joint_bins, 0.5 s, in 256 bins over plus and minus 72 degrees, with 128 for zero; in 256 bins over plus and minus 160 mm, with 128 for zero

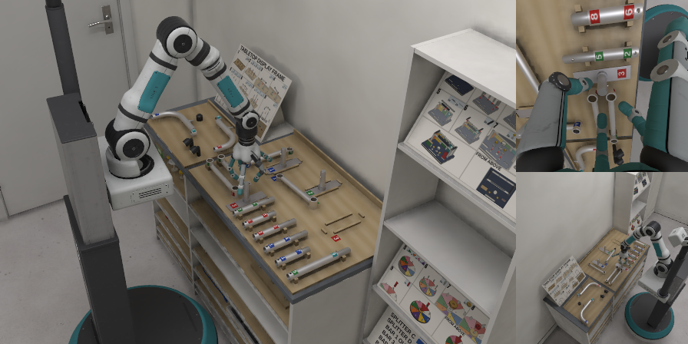R joints -2 25 126 0 28 -125, 474 18 139, 0 0 -100, -60 80 0, 58, tips 0 -37 146, 111 -36 131, 22 30 147, -22 30 147, -112 -36 130. Torso joints 719. Base. Camera -228 -1590 1488, 34 72 -60, 91 -42 1

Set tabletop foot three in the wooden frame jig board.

127 137 126 126 121 130 74 128 132 128 128 128 128 124 123 128 130 124 128 128 128 128 128 128 128 128
